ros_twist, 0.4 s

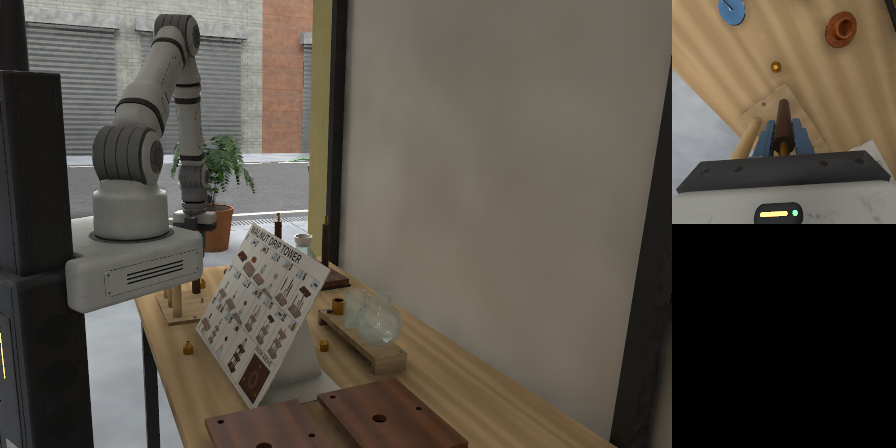R 405 219 850, 0 0 -100, 53 -85 0, 23. Base. Camera -591 -984 1293, 79 57 -22, 59 -81 3

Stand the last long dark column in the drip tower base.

twist: {linear: {x: 0.078, y: -0.066, z: 0.132}, angular: {x: 0.00, y: 0.00, z: 0.68}}
gripper: {position: 0.017}
cmd_vel: {linear: {x: 0.000, y: 0.000}, angular: {z: 0.000}}
